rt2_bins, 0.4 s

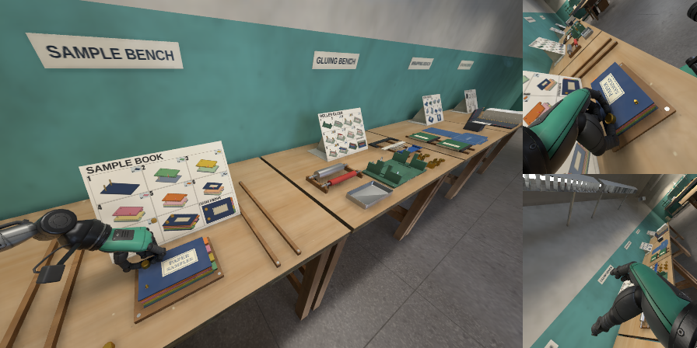R 202 -319 1459, 90 44 8, 41 -89 20, 96, tips 15 -12 123, 21 106 124, 4 106 125, -13 107 122, -28 104 102. L 445 269 867, 1 -1 -100, -34 94 -1, 11, tips 17 -29 106, 20 -65 108, 6 -45 70, -10 -42 62, -21 -40 56. Base. Camera 140 -9 1336, 85 -9 -53, -10 -100 1

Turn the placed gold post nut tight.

0 128 128 128 128 128 128 0 128 128 128 128 128 128 128 128 128 128 128 128 128 128 128 128 128 128 128 128 128 255 127 119 126 129 137 126 128 128 128 128 128 128 128 128 128 128 128 128
